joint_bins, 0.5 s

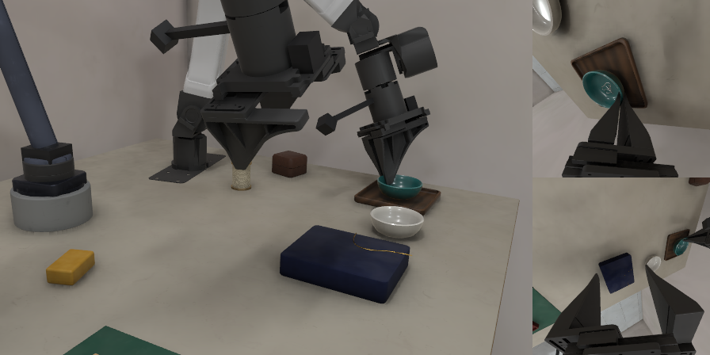R joints 39 5 98 55 79 52, 294 -21 144, 16 39 -91, 15 90 41, 75. L joints -5 10 118 29 82 39, 421 280 28, 40 -11 -91, -60 72 -35, 4. Camera 462 -525 267, -28 91 -30, 95 30 3

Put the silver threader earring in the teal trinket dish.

128 128 128 128 128 128 255 128 127 130 127 128 130 0
